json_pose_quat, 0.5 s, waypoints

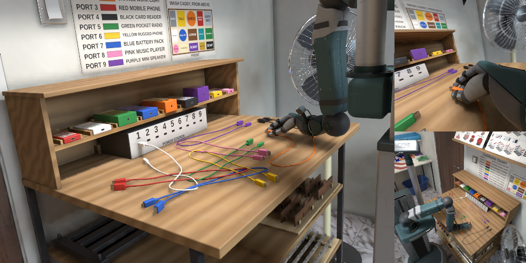R 226 532 797, -23 85 -48, 89 38 24, 5, tips 15 35 125, 24 57 126, 6 55 125. Base. Camera -825 7 1117, 75 61 -25, 61 -79 -8
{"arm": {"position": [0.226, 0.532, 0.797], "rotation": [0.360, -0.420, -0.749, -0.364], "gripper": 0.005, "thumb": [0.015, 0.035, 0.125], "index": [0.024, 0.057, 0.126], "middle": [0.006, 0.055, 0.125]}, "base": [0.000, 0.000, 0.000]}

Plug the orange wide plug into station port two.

{"arm": {"position": [0.224, 0.536, 0.796], "rotation": [0.361, -0.419, -0.750, -0.363], "gripper": 0.000, "thumb": [0.015, 0.043, 0.123], "index": [0.023, 0.053, 0.125], "middle": [0.006, 0.051, 0.124]}}
